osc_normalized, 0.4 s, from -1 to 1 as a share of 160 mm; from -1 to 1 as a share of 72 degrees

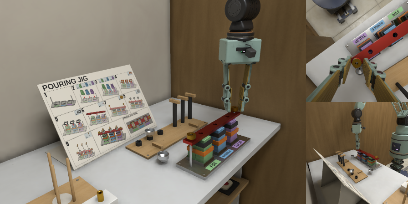R 703 -130 139, 0 0 -100, 69 73 0, 36. Camera 323 697 456, 66 -68 -32, -72 -69 -3

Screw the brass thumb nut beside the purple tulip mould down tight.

[0.001, -0.004, -0.001, 0.001, 0.002, 0.011, 0.83]
